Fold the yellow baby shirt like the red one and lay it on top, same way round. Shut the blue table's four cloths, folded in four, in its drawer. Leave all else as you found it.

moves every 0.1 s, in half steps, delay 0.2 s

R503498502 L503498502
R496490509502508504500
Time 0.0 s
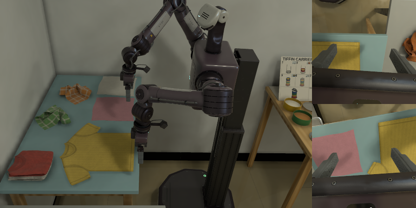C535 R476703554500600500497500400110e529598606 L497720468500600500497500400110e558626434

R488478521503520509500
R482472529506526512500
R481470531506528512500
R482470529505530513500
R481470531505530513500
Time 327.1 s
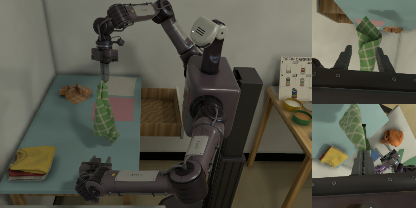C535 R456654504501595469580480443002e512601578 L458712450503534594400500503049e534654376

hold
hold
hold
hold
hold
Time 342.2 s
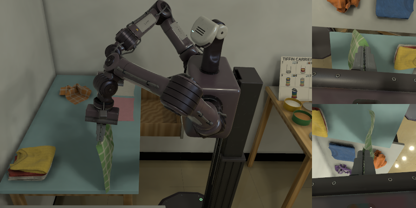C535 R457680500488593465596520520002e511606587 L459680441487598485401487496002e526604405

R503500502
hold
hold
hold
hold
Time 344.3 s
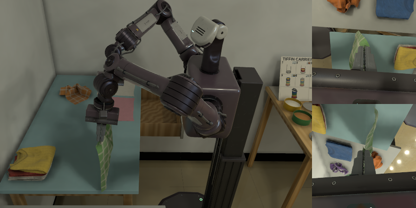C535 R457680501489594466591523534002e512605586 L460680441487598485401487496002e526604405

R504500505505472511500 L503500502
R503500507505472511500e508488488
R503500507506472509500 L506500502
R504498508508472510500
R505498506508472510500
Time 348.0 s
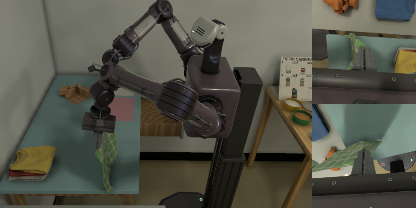C535 R452688501488596474527528592002e510602577 L455688438488598486401487496002e522608404

R457532499499498504500 L456534501499500504500e466510521
R452534499e465530481 L452536499499500504500
R451536500499500504500e461536483 L451534498
R452536499e464538482 L451534500499500504500
R451534500499500504500e463544484 L453534502e460532516
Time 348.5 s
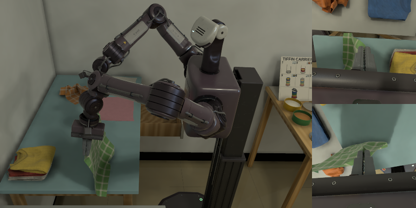C535 R440697501486595474526529592002e502609573 L443697437486598485401485496002e513611408

R454536500e465544481 L454536500e457540514
R456540501e468542473 L455540498e456540518
R454542500e467548475 L455542498e456544518
R454542500e468552473 L454542500e458544522
R454540500 L454542500e460544526
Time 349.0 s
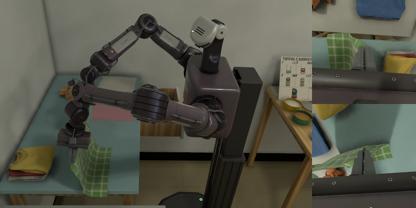C535 R426708500485595473525530592002e493621568 L429708437484598485401483496002e502621412

R458538500 L458536500e464546524
R477522501e483534479 L477520499e477532516
hold
R505496503 L505496503
hold
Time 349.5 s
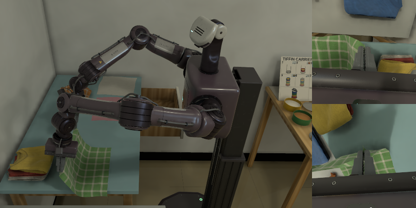C535 R416718500485595473525530592002e489629563 L419718436484598485401483496002e496629416

hold
hold
hold
R502498501
R502498501
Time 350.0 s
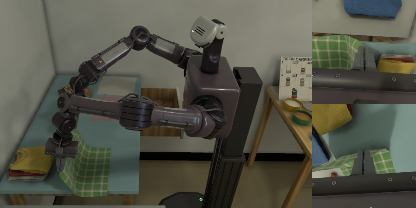C535 R416717500484595473525530592002e489629563 L419717436484598485402483496002e496629416

hold
hold
hold
R514508507499500504500 L515508506499500504500
R526518511500500507500 L526518511499500509500
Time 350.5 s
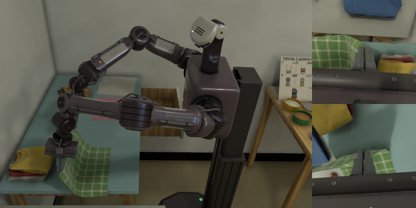C535 R416718500484595473525530592002e488629562 L419718436483597485402483496002e496629416

R533520513499500509500 L533520513500500510500
R533520513500500510500 L533520513500500510500
R535524512500500514500 L538524509500500514500
R540528508499500516500 L542528507500500517500e518520459
R544530506499500519500 L545528509499500519500e519536455
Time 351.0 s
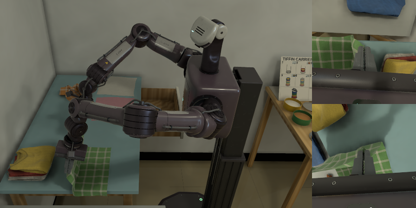C535 R423723502475593473522532592002e490628572 L427724439474595485404473496002e500630407

R546528507499500519500 L546528507499500519500e518544456
R545528509499500519500e501522534 L544528506499500519500e518538464
R543528508498500520500e496540541 L544528506498502520500
R540532508498500520500e495546535 L543530508498502520500
R538534509499500519500e495536521 L539532507499500519500e511530481
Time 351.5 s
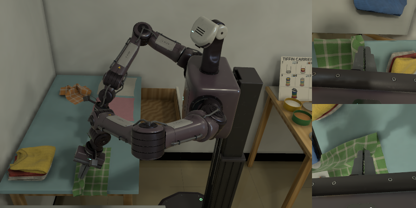C535 R435732504458587472516537591002e491633583 L439732440457589484410456496002e506639395

R537534506501500520500 L538534504499500519500e509544480
R537532503500500522500 L539532503499500519500e512542479
R537532503498498520500e495538511 L541532504499500519500e510540482
R538532504499498519500e496554519 L538532504499500519500e510542482
R534532507499500516500e498558520 L534530507499500516500e512538489
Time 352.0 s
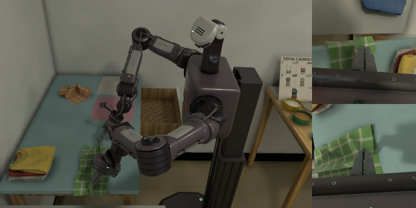C535 R446742505441576472508540591002e490641587 L450742442440578484421439497002e510649390

R528530505498500513500e499554519 L531528504500500514500e515534486
R527530504499500512500e501552513 L529530503499500512500e519536486
R526528501500500510500e502546508 L526528501499500512500e519528486
R516516501500500507500e501528506 L516516501e510512492
hold
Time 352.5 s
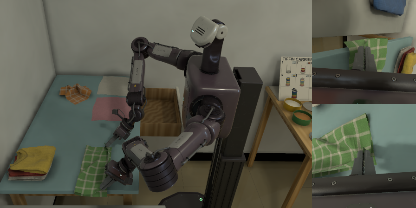C535 R453750506433569472504541591002e490656591 L458750442431571483429430497002e515659385

hold
hold
R502500501 L502498501
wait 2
L503496499
hold
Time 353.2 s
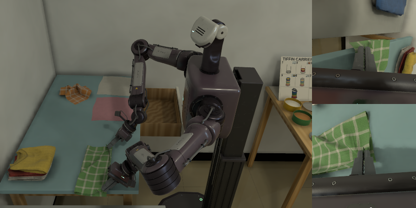C535 R454750506433568471503541591002e490657591 L458751442431570483429430497002e515659385

hold
hold
R502498501500500500510 L502496501500500500507
R502498501500500500511 L502494501500500500514
R503496502 L502494501
L502494501
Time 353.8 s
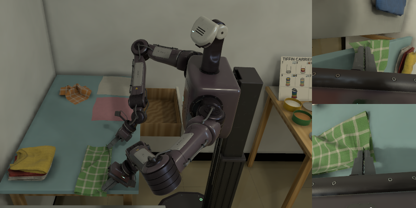C535 R454750506433568471503541591002e490657591 L458750442431570484429430497002e516659384

hold
R503496502 L503496502
R513482506 L514486505
R522468510 L526472508
R528464512 L530466509
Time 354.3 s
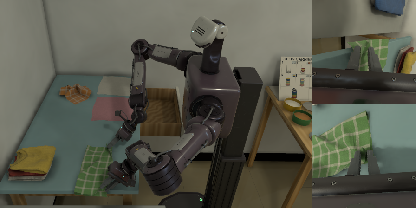C535 R454750506433568471503541591013e491656593 L458749442431570483429430497016e517659384

R528464512498502499503 L529468508
R517466514497510491500 L521474505
R505470513494516481500 L512480504499500502503
R503470514493520475500 L508484503
R503470514493522475505 L509484504
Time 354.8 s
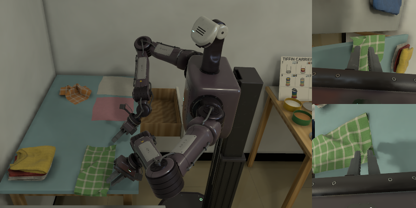C535 R460740509435571473509543590013e494655598 L465741444431570484429429497016e518661383

R504470515493522475500e499480497 L512484504
R504470515493522475500e501476498 L512484504
R504468515493522478500 L511482505
R504468515493520478503 L511482505e476488517
R505470513493520475500 L511484505e471472521
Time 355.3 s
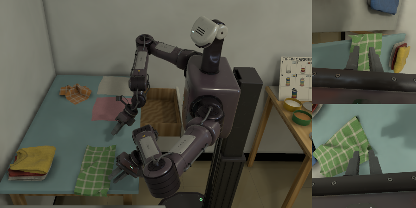C535 R460732513448583479537544582018e495651599 L467737444430570484429429497019e515661385

R504470512493522475500 L509484504500498500503e472460527
R504470512491522477500 L511482505e469454527
R504470512493518478500 L511484502498500499500e474450528
R504482508495510487500 L509490501e485464519
R505494503498504496500
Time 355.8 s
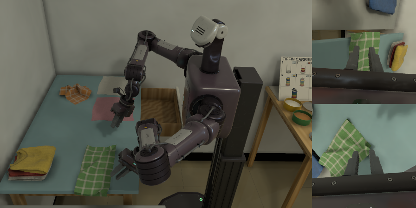C535 R461723516464591481562539568021e496646601 L470732445430570483429429497022e507650392

hold
hold
hold
hold
R502500501
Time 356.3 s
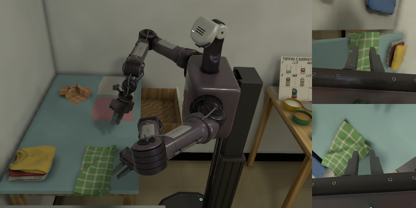C535 R461722517467592481565537566021e497646601 L470732445431570483429430497022e506649393

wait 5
R503498499
hold
hold
hold
R505494506501506498500 L502502497501506498503e549500461
R509492511501510496500 L497498493504512501500e597500423
R512490511501512496500 L496496495506514502500e623520420
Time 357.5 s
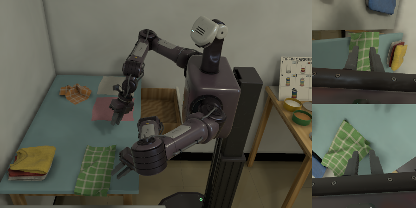C535 R461722517467592481566537566021e497646601 L470732445431571484429430498022e510649389

R512488511501512496500e503484499 L495492497505516503504e640542427
R511488515500514493500e506476499 L491490492504518505500e650546441
R514488519500516493500e506474499 L486488488504522505500e644544463
R514486522500518493500e508470498 L482486488505524506500
R517484524501522491500e508468498 L481486482507528507500
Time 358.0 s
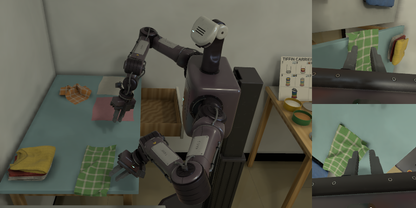C535 R464719521470594486577532556021e498641601 L467731442428569498431428506026e547658372

R520484528501526488500e512466501 L481488482507532507504
R520482528501526488500e516464501 L482488480507532507500e563504504
R520480528501526488500e518464502 L482488480507532507500
R521480529501526488500e519464504 L484490481508532506500
R521480529501526488500e519466504 L484486481508534506503
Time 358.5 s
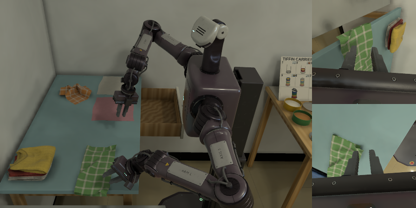C535 R469714528478597493590523536021e502631602 L462729436427565524439424521030e569662372

R522480528501526488500e520468502 L486490481507534505500
R522480528502526489500e520468502 L485490483508532506500
R518484527501524491500e522472503 L486500488508530506500
R516486526499522494500e524474504 L488514496507530505500
R516488526499522494500e520484509 L487522501507530505500
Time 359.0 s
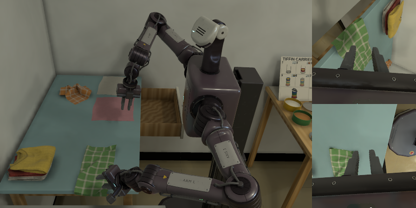C535 R474710534486599498598514515021e509622603 L457726431434559547450419531033e570662372

R515488525499522494500e519488511 L487522501507530505500
R517488524498522496500e523484509 L487522501507530505500
R517488524499520497500e520486509 L490522500505528506503
R517488524501520496500e516496511 L489522498505528506500
R517488524499522494500 L489524498507530505500
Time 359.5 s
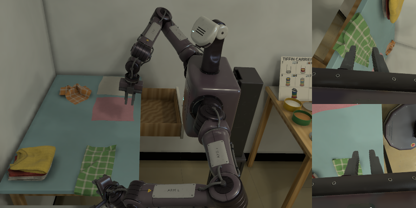C535 R478706540490599499599510493021e515618607 L453733431449552568464415538033e556660371

R515488525499522494500 L488522499507530505500
R515488525499520494500e518496512 L488522499507530505500
R517488524499520497500e519494511 L488522499507528505500
R517488524499522497500e522492510 L489522498507528505500
R517488524499522494500e524488507 L491522496507528505500
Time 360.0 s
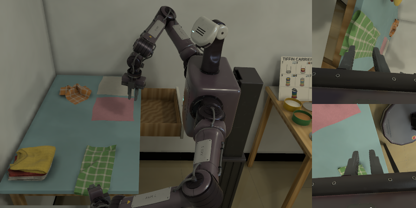C535 R482703547495600500596505474021e521618611 L449740429468545583480411541036e537661374

R517488524499522494500e522492508 L491522496505530506500
R517488524499520494500e516500511 L489522498505530506500
R515490525501520496500 L489522498507528505500
R510494517499514497500 L494514498503518502500
L500504500
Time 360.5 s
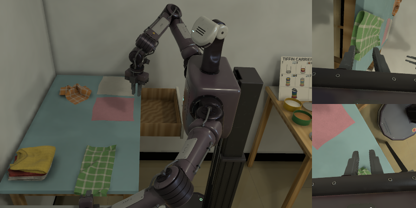C535 R486700553499600500589501454021e527617615 L446746428491539592496408538036e519668383

hold
R504498501
L502498501500500500500
hold
R501500503
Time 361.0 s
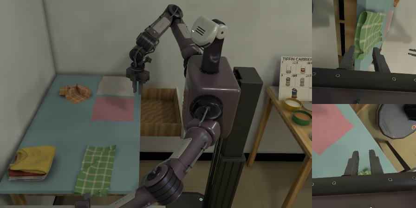C535 R487700554500600500587500451021e528618615 L446748428496538593498407538036e518669384

hold
R502500504
hold
hold
R502498501 L500518529500500500508
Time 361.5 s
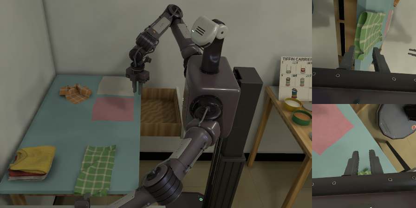C535 R486700554500600500587500451021e528618615 L445748428496538593498407538036e518669384

L499538555
L499534555
L499518543
L501512537
L502510533
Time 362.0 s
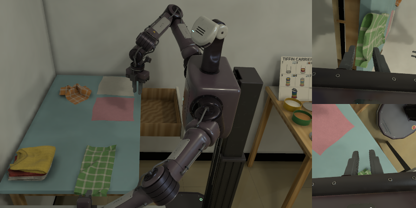C535 R486700554500600500587500451021e528618615 L445755438497538593498407537043e515674387

L502506521
L502500508500500500489
L502496501
L502494501500500500478
L503492502
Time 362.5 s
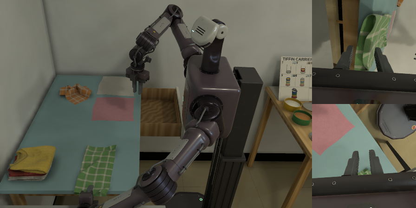C535 R486700554500600500587500451021e528618615 L445756443496537593498407537044e514675388

L503490502499500502480
L502490501
L502492501500500500494
L502492501500500500494
L502494504
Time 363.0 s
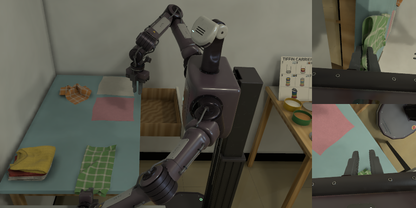C535 R486700554500600500587500451021e528618615 L445755443496538593498407538006e515673387

hold
hold
hold
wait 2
L502494501
L501478506491500499500
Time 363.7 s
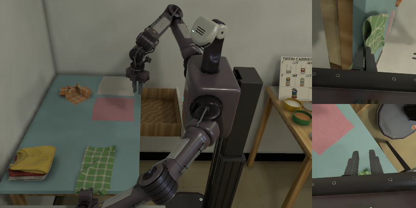C535 R486700554500600500587500451021e528618615 L445754443496538593498407538003e515673387

L502460508481500499500
L500450510476500500500e505440486
L503456507478500500500e510452492
L504472505487500498500e501474496
L503490502496500499500
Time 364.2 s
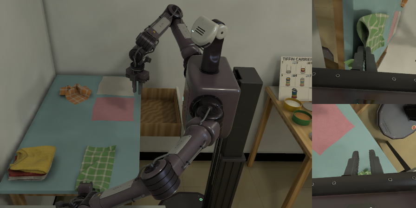C535 R486700554500600500587500451021e528618615 L444746445496550587498413550003e517660384

hold
hold
hold
L502494504497502501500
L501474516488500499500e498484499
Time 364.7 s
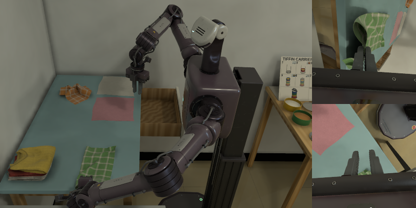C535 R486700554500600500587500451021e528618615 L444743445496553585497415553003e517659384

L500452529477500499500e501470498
L502444533470500498500e499464502
L502442533468500500500
L502442533470500498500
L502442533470502498500
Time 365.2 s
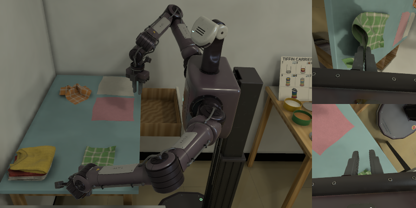C535 R486700554500600500587500451021e528618615 L444732451497570572497428569003e518651383

L500442532470502498500
L500442532470500498500
L500442532470500498500
L502442533472498498500
L502450536476490496500
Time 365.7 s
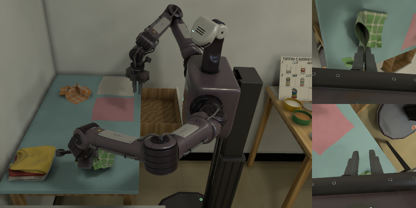C535 R486700554500600500587500451021e528618615 L444716460498587549496451587003e512638391

L504458539480484494500
L505460542483480493500
L503462541483478493500e475460553
L504460539483478493500e475462558
L504460539482478495500e475466561
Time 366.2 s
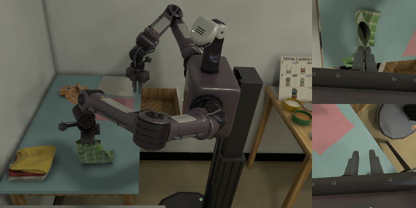C535 R486700554500600500587500451021e528618615 L444704471497595530480470593003e506627403

L505462542483478493500e478460570
L506460541483478493500
L506460541483480493500
L506462538483478493500e494460583
L507466532488474496500e506458569
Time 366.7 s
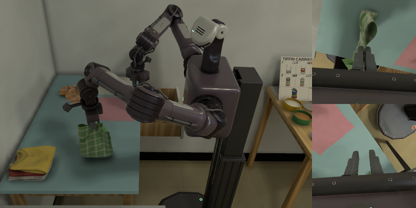C535 R486700555500600500587500451021e528618615 L445694482499599513459488590003e501617421

L510470524494472498500e505474545
L511474520497472498500e505482535
L509474518496472499500e508480537
L511474520496470499500e510478538
L511474522497470498500e510480538
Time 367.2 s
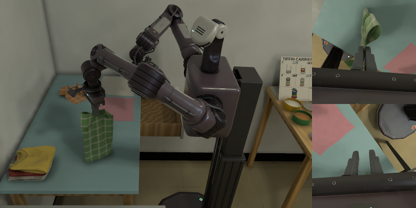C535 R486700555500600500587500451021e528618615 L447686489500600506439495579003e503608434

L510474521496470499500e508486537
L510474521496472499500e509488540
L512474521497472498500e512486542
L512476518497472498500e513486541
L508484510497482501500e508492527
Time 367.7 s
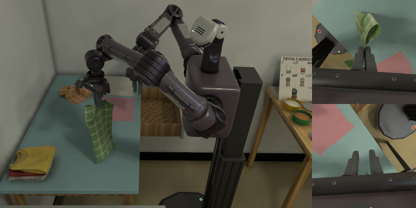C535 R486700555500600500587500451021e528618615 L449679496500600501417499556003e507603444

hold
hold
hold
hold
hold
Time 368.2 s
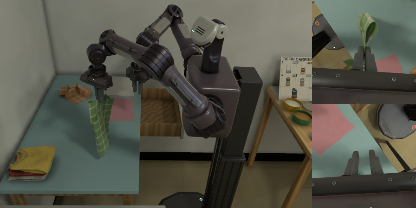C535 R486700555500600500587500451021e528618615 L450677498500600500413500549003e508602446

L503500495
hold
hold
hold
hold
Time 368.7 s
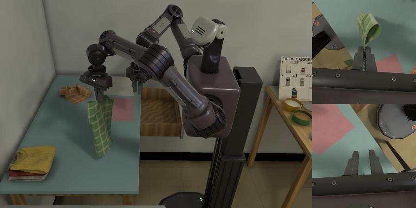C535 R486700555500600500587500451021e528618615 L450677497500600500413500549003e508602446

hold
hold
hold
hold
hold
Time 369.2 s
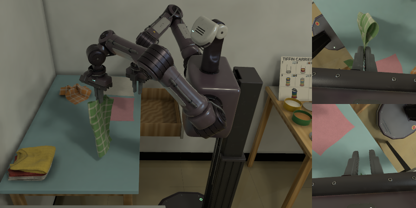C535 R486700555500600500587500451021e528618615 L450677497500600500413500549003e508602446

hold
hold
B500500498
B500498492
B500496483
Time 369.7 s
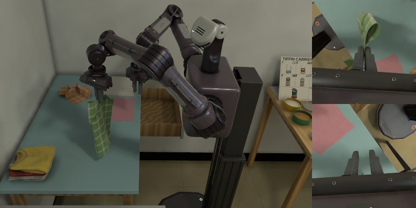C535 R486700555500600500587500451021e528618615 L450677497500600500413500549003e508602446

B501494473
B501492464
B501491456
B500489449
L504498498 B501487442
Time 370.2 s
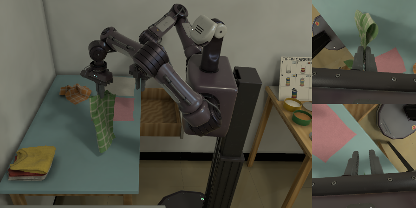C535 R491700566500600500582500442021e541618624 L449677512500600500418500558003e502602458

B501486436
B501486431
B500485427
B500483424
B501483422
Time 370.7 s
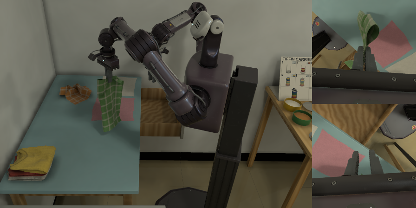C535 R511700595500600500563500423021e573618636 L457677554500600500437500577003e493602485

B501483421
B501483420
B501483422
B501484425
B500484427
